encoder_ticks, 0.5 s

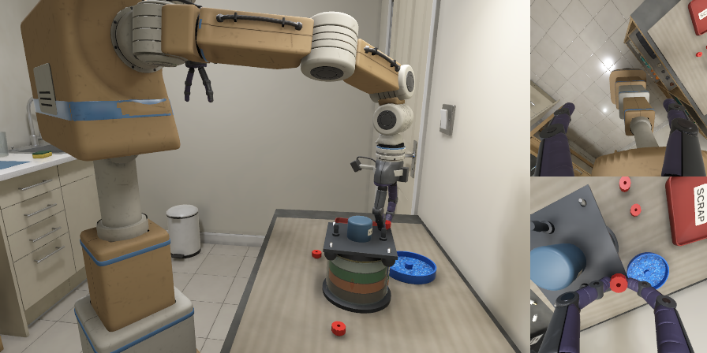R joints 84 52 -105 56 -71 8 88, 420 -519 168, 1 0 -100, 99 15 1, 18, tips 0 -18 145, 0 17 146. L joints 128 13 -95 105 -84 36 -88, 326 117 444, 0 0 -100, 0 -100 0, 126, tips 0 75 146, 0 -74 147. Torso joints 670. Base. Camera -256 -869 467, 64 72 -25, 75 -67 -2
3003,2634,856,2684,1242,2134,3044,18,0,-18,145,0,17,146,3500,2198,967,3243,1095,2459,1050,126,0,75,146,0,-74,147,670,0,0,2048

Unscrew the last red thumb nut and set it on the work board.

3064,2627,720,2714,1306,2204,2380,4,0,-6,141,0,-2,139,3500,2198,966,3242,1095,2459,1049,126,0,75,146,0,-74,147,670,0,0,2048
